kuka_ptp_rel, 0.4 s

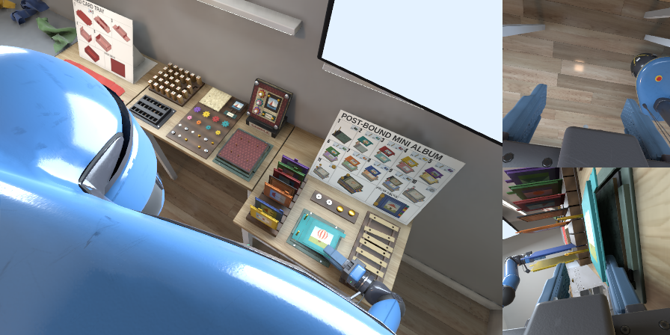R joints 27 -4 57 71 -91 -43, 347 -115 52, 25 94 -24, 0 -25 -97, 46. L joints 70 27 76 0 -103 -70, 258 698 200, 0 0 -100, 0 -100 0, 94. Torso joints 831. Base. Camera 85 35 938, 40 25 -88, 54 -84 0

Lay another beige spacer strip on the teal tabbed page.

R: PTP_REL {A1 8.44, A2 -0.07, A3 2.90, A4 -5.04, A5 -6.76, A6 0.65}
